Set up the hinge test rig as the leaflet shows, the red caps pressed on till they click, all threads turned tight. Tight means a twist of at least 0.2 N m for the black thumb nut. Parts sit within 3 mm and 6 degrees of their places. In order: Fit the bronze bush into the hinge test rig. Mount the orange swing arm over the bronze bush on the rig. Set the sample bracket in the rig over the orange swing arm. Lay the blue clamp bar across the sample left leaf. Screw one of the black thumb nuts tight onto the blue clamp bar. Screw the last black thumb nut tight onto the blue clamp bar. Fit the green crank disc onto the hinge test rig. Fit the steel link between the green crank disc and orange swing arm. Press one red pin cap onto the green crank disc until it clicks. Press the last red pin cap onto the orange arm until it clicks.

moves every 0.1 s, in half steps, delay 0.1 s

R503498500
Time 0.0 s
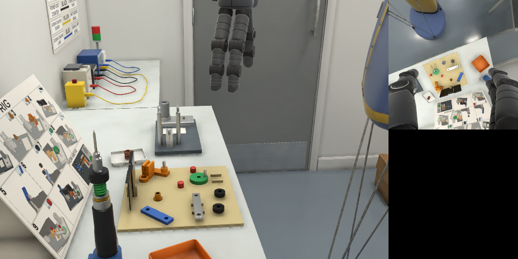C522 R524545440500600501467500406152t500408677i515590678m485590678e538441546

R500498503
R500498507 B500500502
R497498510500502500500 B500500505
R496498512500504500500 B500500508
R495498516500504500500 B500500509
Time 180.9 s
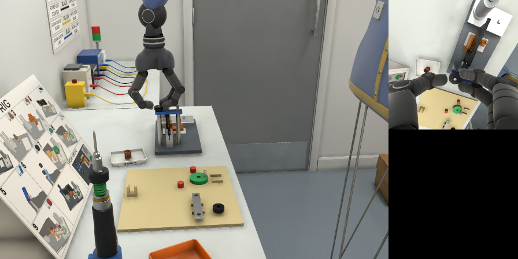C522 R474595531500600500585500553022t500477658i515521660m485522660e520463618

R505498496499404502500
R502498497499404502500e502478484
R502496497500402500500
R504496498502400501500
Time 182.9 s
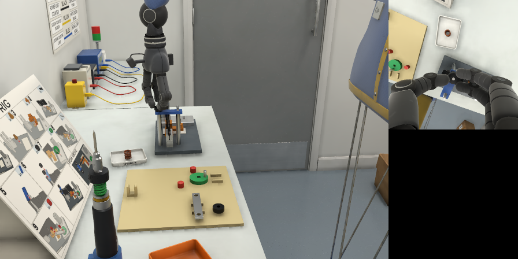C522 R475595530500600500468501595012t500481659i515515661m485516661e520460616

R498496496500594500500
R497496498500594500500
R497496498500594500500e496526509
R497496498501596498500e498510503
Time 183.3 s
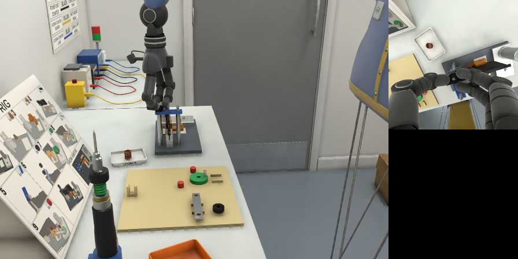C522 R475595531500600500547500588012t500481659i515515661m485517661e519467620

R497496498501592498500e497510500
R497496498500588500500
R498496499500590500500e498522509
R497496500500592500500t500512493m500484491
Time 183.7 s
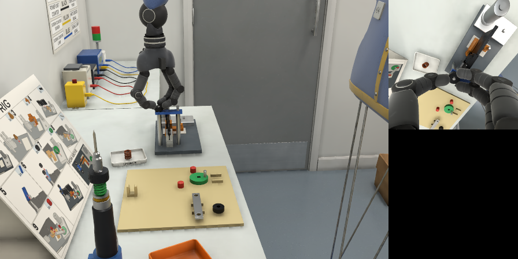C522 R475595531500600499589500545012t500482659i515516661m485517661e519470621

R498496499503596500500
R498496499501596498500e497524508
R497496498500594500500
R497496500502594501500
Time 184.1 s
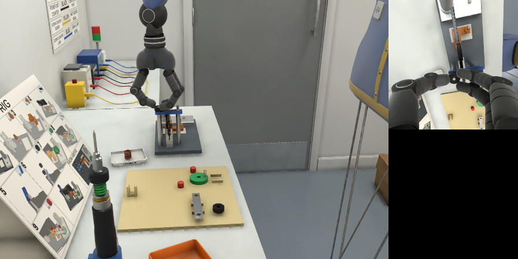C522 R475595531500600500594500466012t500482659i515516661m485517661e519475624

R498496499500592500500e499516504
R498496499500576500500e502484497
R498496499500560500500e502478491
R497496498501552498500
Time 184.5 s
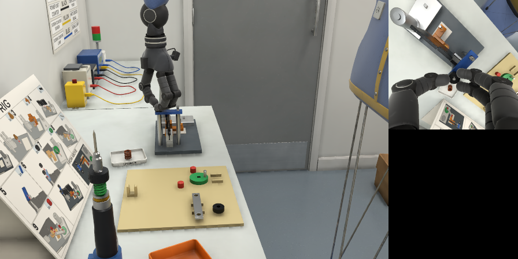C522 R475595531500600500560500420012t500482659i515516661m485517661e519474623

R497496498501550498500e499506502
R497496498500550500500e502494501
R498496499500550500500m500483490
R497496500500550500500
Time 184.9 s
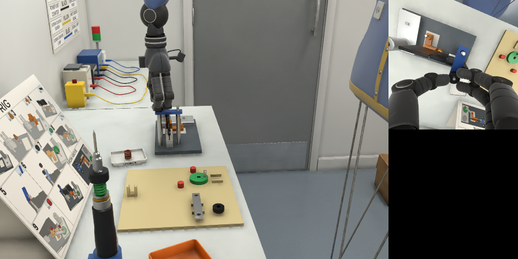C522 R475595531500600500530500405012t500482659i515516661m485517661e519474623

R497496500500552500500e500508503
R498496499500552500500e502482494
R497496498500548500500e502476491
R497496498500538500500
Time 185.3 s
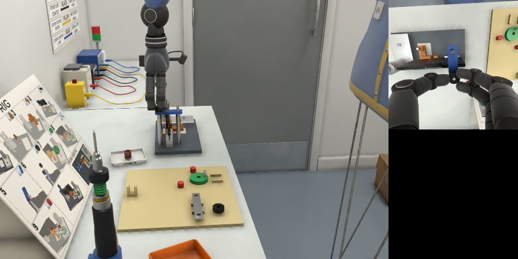C522 R475595531500600500489500401012t500481659i515515661m485517661e519471622

R501496498500486500500e501510508
hold
R503498500500492500500
hold
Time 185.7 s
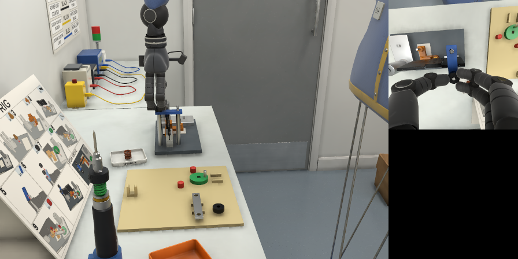C522 R475595531500600500495500400012t500481659i515515661m485516661e519472623

hold
R502498501500510500500
R500498500502522501500
R500498500502526501500
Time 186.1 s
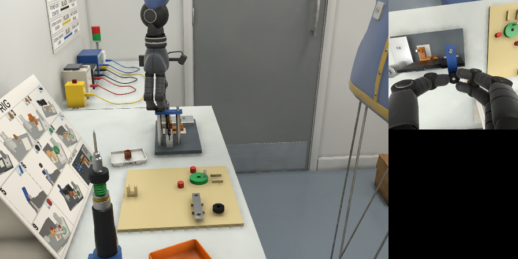C522 R475595531500600500490500401012t500481659i515515661m485516661e519473623

R500498500500524500500
R499498502500518500500
R499498502500508500500t500512494m500483489
hold
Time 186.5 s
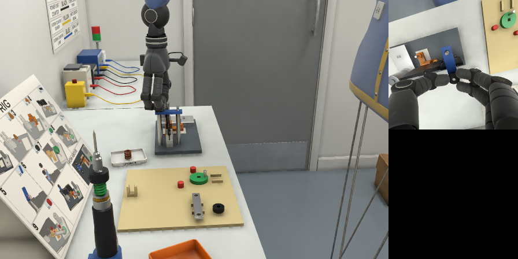C522 R475595531500600500476500403012t500481659i515514661m485518661e519474623

hold
R499496502t500506497i500494496m500490495
Rt500500501i500500501m500499500
R499494502t500498500i500502500m500501500
Rt500497500i500503500m500503500
R498494499t500495500i500504500m500504500
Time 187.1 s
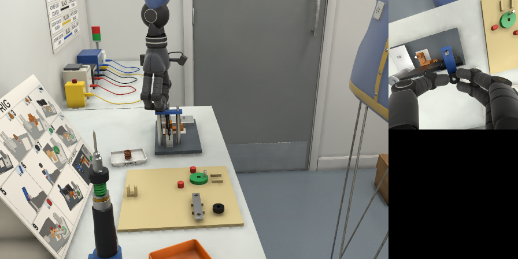C522 R475595531500600500476500403013t500481659i515515662m485518662e519474623

Rt500495500i500507499m500505500
R501494498t500498500i500507498m500503499
R502490497
R504478495500496500500i500501499e502486497
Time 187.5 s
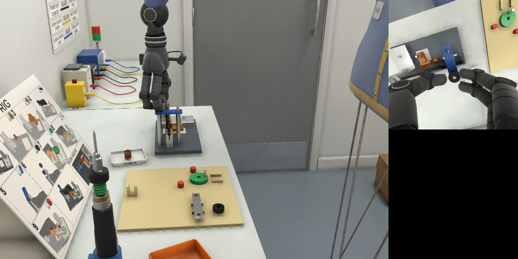C522 R475595531500600500475500403024t500476659i515522661m485523661e519474624

R506466489500488500500t500499500i500500501m500501499
R517466463500470500500i500499500
R531476435500454500500
R539492421502444501500e477484443
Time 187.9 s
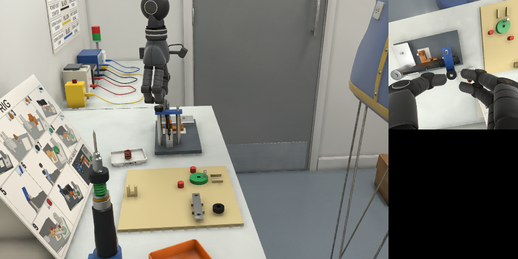C522 R477589528500600500487500401025t500475659i515524660m485523660e519469621

R539506417500436500500e475488436
R538516419500430500500
R536520425500430500500
R537522427500428500500
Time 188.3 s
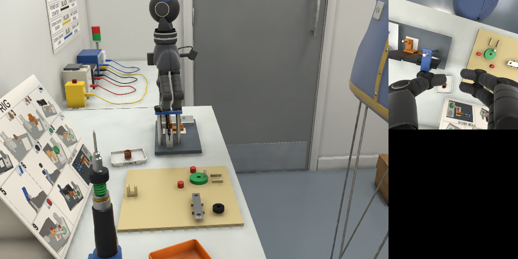C522 R485591508499600500541501409026t500475659i515523660m485524660e512466603

R535520429498428499500e481498436
R535520429498426499500
R535520429499424502500
R534522428499424502500
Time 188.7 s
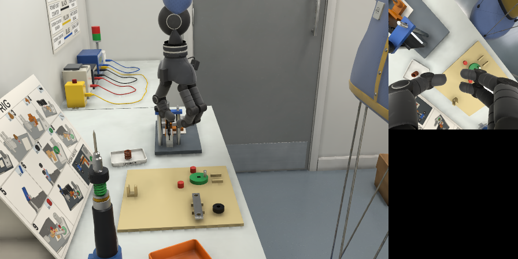C522 R492596493500600500583500444026t500475659i515523660m485524660e508465588

R533522429500426500500e485502429
R533520429498426499500e489498427
R535520429497426500500e492496427
R535522429499426502500
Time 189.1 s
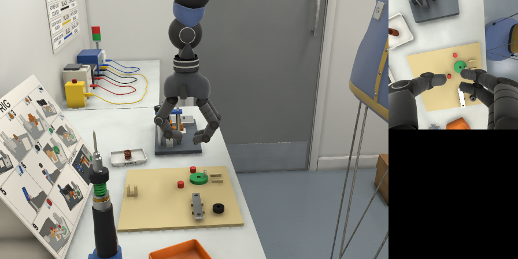C522 R498601479500600501600500492026t500475659i515523660m485524660e506465575

R535522429499426502500
R534524428500430500500
R535524426500432500500e501504416
R537526423497434500500e505504414
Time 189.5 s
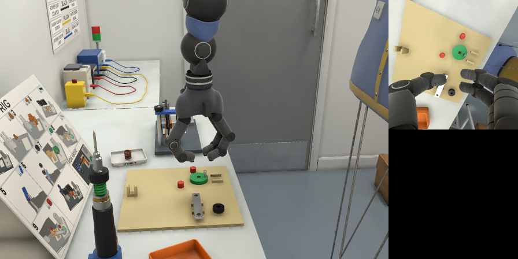C522 R506606464500600501589500546026t500475659i515523660m485524660e505465556

R536528425497438500500
R532528434497448500500
R527528448499462502500
R517528463500476500500
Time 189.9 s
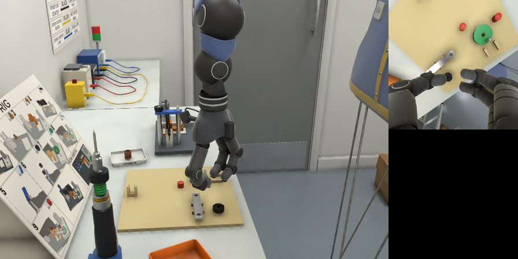C522 R514614446500600500555500583026t500475659i515523660m485524660e507467534

R510526480500488500500
R506514492
hold
hold
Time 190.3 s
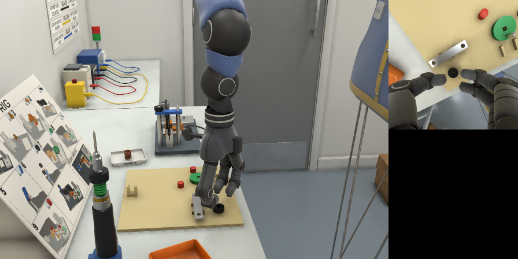C522 R515619442500600501548499588026t500475659i515523660m485524660e507470530

hold
R500514500
R498530499498500499500
R501532498
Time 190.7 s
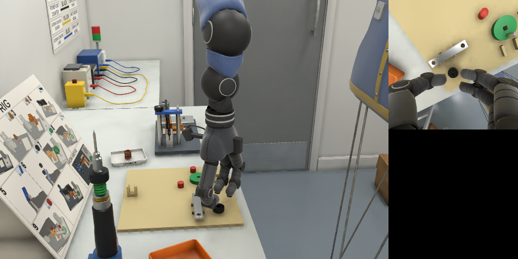C522 R515620443500600501548500588026t500475659i515523660m485524660e506471531

R503522500
R503510500
hold
hold
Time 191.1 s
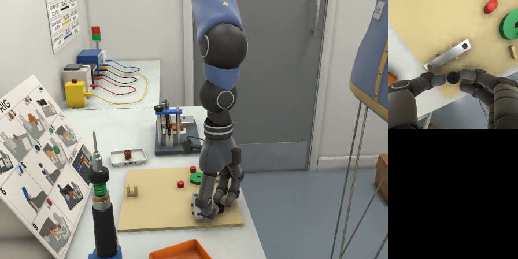C522 R515625443500600500548500588026t500475659i515523660m485524660e505475530

R501498498t500505500i500495500m500495500
hold
Rt500505500i500495500
Rt500503500i500495500m500495500
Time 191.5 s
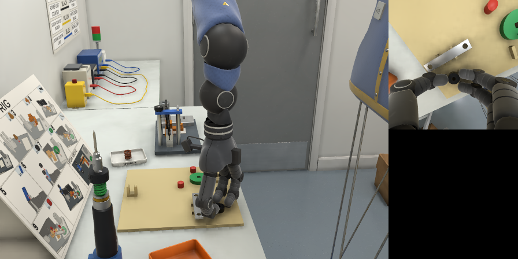C522 R515625443500600500548500588018t500479659i515519660m485520660e505475530

Rt500503500i500495500m500495500
Rt500503500i500499500m500495500
Rt500500499i500499499m500499499
Rt500504497i500497498m500497498
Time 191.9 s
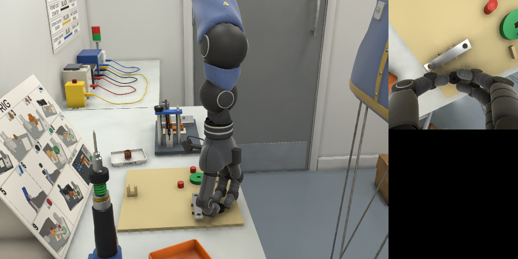C522 R515625443500600500548500588014t500481659i515517660m485517661e505475530

Rt500504496i500496497m500496497
Ri500496498
Rt500505498i500495498m500495498
hold
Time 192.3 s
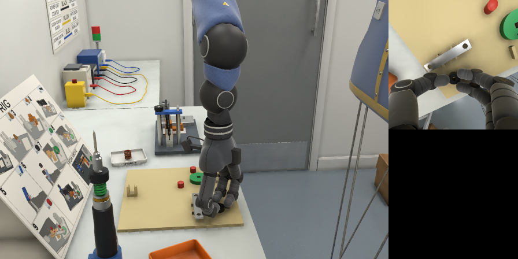C522 R515625443500600500548500588013t500481658i515516660m485517660e505475530

Rt500506498i500494498m500494497
hold
hold
R499480512500498500500i500494497e503482510
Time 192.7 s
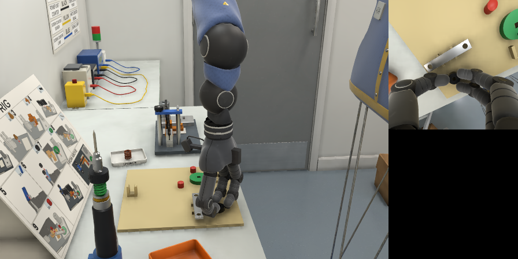C522 R515625443500600500548500588013t500481658i515516660m485517660e505475530

R493462530500492500500
R484452558499478502500t500507497i500493497m500493497
R478452583500466500500
R473452597500454500500i500493496m500493496
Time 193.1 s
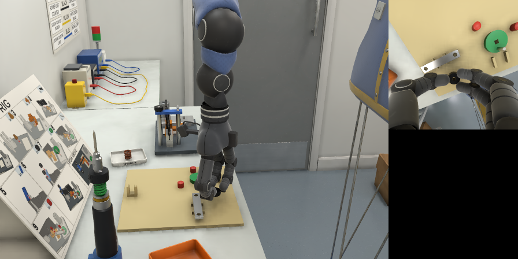C522 R512617452500600500537500593013t500481658i515516660m485517660e506468537

R473456597500448500500e515438581
R473456597500444500500e520436580
R474458595500442500500t500508496
R475460594500440500500
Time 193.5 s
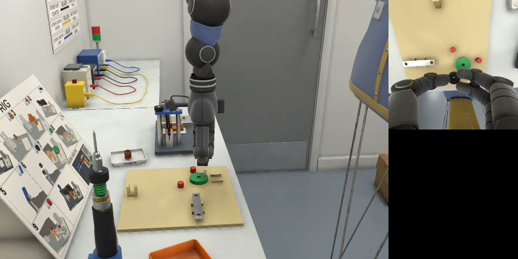C522 R506608474500600499498501600013t500481658i515516660m485517660e509453556

R474460592503440500500e516480596
R474462592503440500500e515492604
R471462593500438500500e518502610
R472460591502440501500e517514615
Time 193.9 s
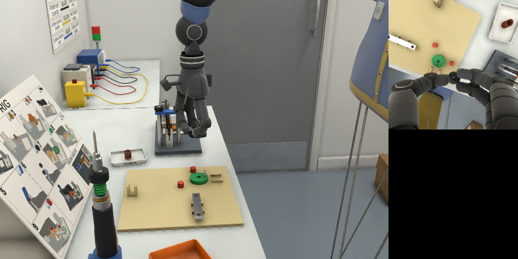C522 R500599495500600499453501588013t500481658i515516660m485517660e514446577

R472462594502442501500e524510612
R473462597502444501500e535490593
R474464592502450501500e540476577
R477470585503458500500e538478566
